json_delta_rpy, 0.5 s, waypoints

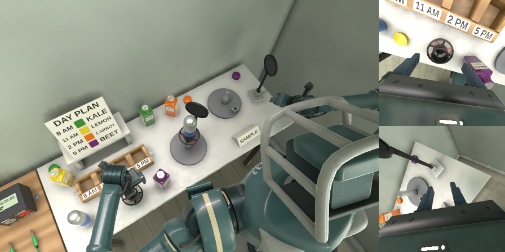R 422 -238 138, 58 -2 -82, -49 -81 -33, 41. L 235 427 107, -1 -2 -100, 37 -93 1, 104. Base. Camera 3 292 1040, 41 -14 -90, -28 -96 2

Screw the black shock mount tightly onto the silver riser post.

{"right": {"position": {"x": 0.1, "y": 0.1, "z": 0.0}}, "left": {"position": {"x": -1.6, "y": 7.9, "z": -68.1}, "rotation": {"roll": 0.5, "pitch": 0.3, "yaw": 0.0}}, "base": {"forward": -0.1, "left": 0.0, "turn_left": 0.0}}
